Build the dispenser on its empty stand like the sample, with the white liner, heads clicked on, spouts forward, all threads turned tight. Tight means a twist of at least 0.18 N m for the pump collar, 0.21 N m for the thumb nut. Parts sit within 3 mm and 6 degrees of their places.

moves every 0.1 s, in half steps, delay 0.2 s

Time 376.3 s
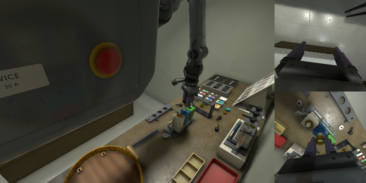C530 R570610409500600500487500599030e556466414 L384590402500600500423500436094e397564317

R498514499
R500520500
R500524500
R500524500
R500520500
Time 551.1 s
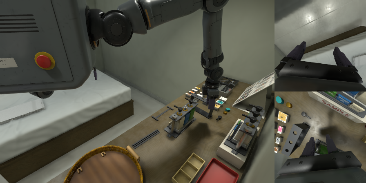C530 R611617410521598498490500400039e563486390 L405603482500600500401500486094e372577403

R581556530504440482500
R576558536506444483500
R568558542507448486500
R549556535507462488500
R530552524505476491500
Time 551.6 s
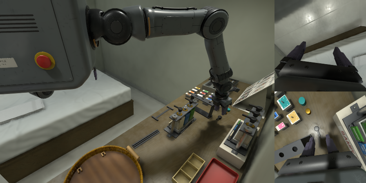C530 R635634419532593518549500413039e565512388 L405603482500600500401500486094e372577403

R514534514503488497500
hold
hold
hold
R498508499501502498500
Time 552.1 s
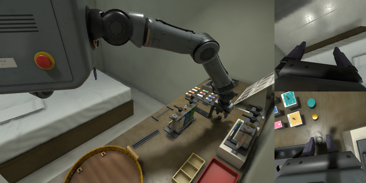C530 R639642422533592524559500419039e564525387 L405603482500600500401500486094e372577403

R498516499501504498500
R500526500
R500530500
R498524499
R500514500
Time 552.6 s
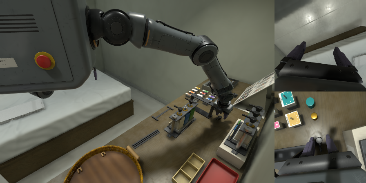C530 R639647422534591523558500418039e562531387 L405603482500600500401500486094e372577403

hold
hold
R500500500500500500462
hold
hold
hold
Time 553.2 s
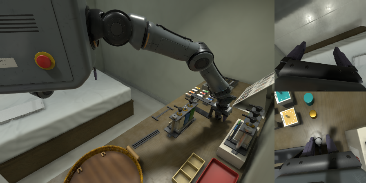C530 R639648422534591523558500418038e561534387 L405603482500600500401500486094e372577403

hold
hold
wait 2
R497468497500502500500
R492436493500506500500
R478422484500518500500
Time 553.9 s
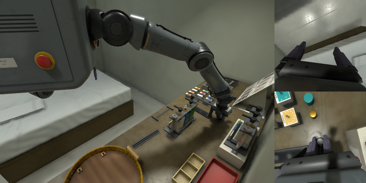C530 R638646421534591523557500418023e562529387 L405603482500600500401500487094e372577403

R453428470501532503500
R432436460501542503500
R421442454499550502500
R416444456497554501500
R411446463499556502500
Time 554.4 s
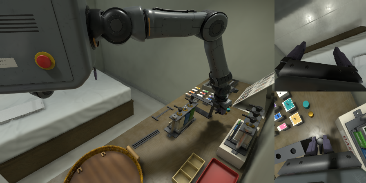C530 R627628414539591514533500406023e565496392 L405603482500600500401500486094e372577403

R407448470500558500500
R405450476500560500500
R402454483499562502500
R398460493497562501500
R395466502497562501500
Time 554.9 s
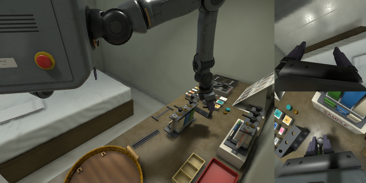C530 R599613405539591490473501404023e560477392 L405603482500600500401500486094e372577403

R393470508499562502500
R404474512500554500500
R422480516498544499500
R451490512497528501500
R481496506499512502500
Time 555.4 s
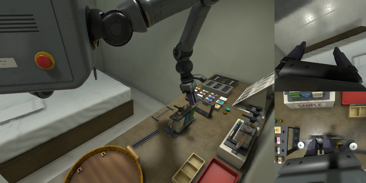C530 R572605407529591471429501430023e560477392 L405603482500600500401500486094e372577403

R497500501
R502500501500500500500
hold
hold
R500508500502494505500
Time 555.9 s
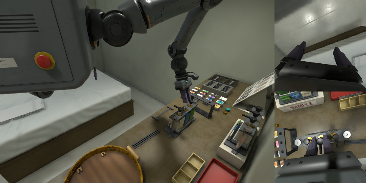C530 R570604408527591469425500434023e560478392 L405603482500600500401500486094e372577403

R501516498505486510500
R503518499506484513500
R503518499506484513500
R501516498505490508500
R500512500503496503500
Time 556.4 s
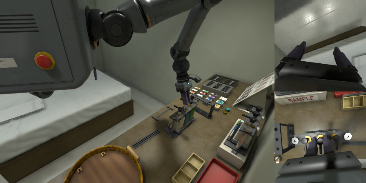C530 R570608408522594476433496426023e560476390 L405603482500600500401500486094e372577403

R500512500
R500514500
R500518500
R498524499
R501526498500500500500
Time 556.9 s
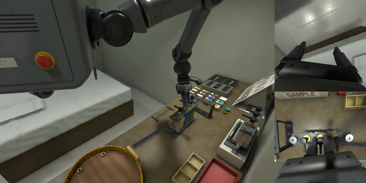C530 R570610408521595477435496424023e561478390 L406603482500600500401500486094e372577403

R501526498
hold
hold
hold
R501504498501500503500
R500500500504500506500
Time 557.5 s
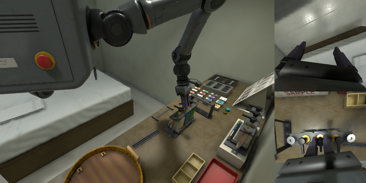C530 R570613408521595477435496424023e561480391 L405603482500600500401500486094e372577403

R499494502509500510500
R499488502515502516500
R498486499518502521500
R498486499519502524500
R498490499519502524500
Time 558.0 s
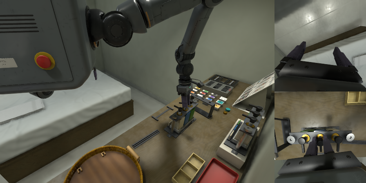C530 R570611408511598485435496424023e559473387 L405603482500600500401500486094e372577403

R498492499521500523500
R500494500521500523500
R502496501520502522500
R500498500512502513500
hold
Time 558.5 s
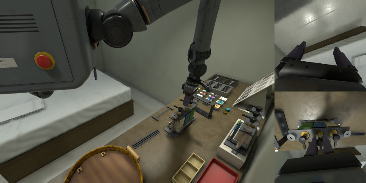C530 R570609408487599506435496424023e558469381 L405603482500600500401500486094e372577403

hold
hold
R502506501497498501500
R503514499495496502500
R503514499
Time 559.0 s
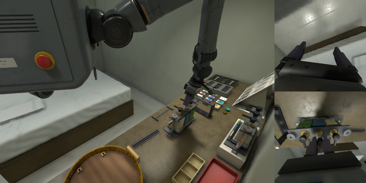C530 R570609408485599507435495424023e559470380 L405603482500600500401500486094e372577403

R502512501498500499500
R500514500
R500514500
R501514498
R501516498
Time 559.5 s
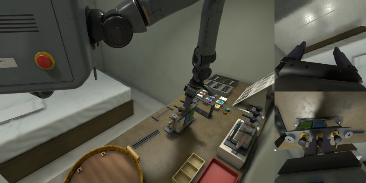C530 R570613408484599505436494423023e560473382 L405603482500600500401500486094e372577403

R500518500
R500518500
R500512500
hold
hold
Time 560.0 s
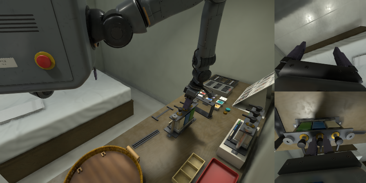C530 R570614408484599505436493423023e561475382 L405603482500600500401500486094e372577403

R500502500
R500496500
R500494500
hold
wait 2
R498504499
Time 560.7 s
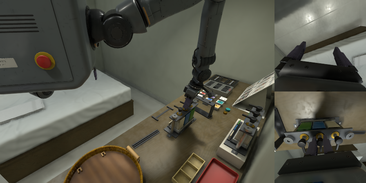C530 R570614408484599505436494424023e560474382 L405603482500600500401500486094e372577403

R499508497500500500516
hold
hold
hold
hold
hold
